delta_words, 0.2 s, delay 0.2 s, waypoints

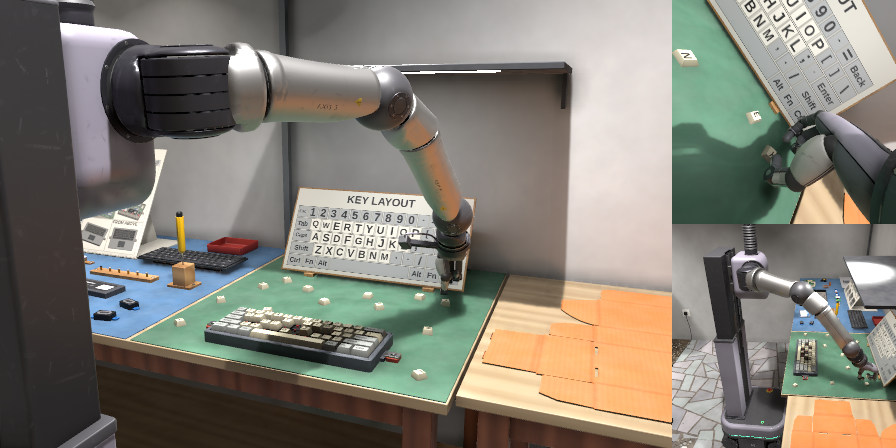R 213 395 1109, 0 100 -1, 23 1 97, 13, tips 14 22 91, 14 57 92, 5 36 62, -8 34 55. Base. Camera 421, 0 22 97, 100 1 0

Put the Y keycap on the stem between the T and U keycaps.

R right 3 down 2 away 4 ccw 2 close 1t500500500i500500500m500500500r500500500 B500501500
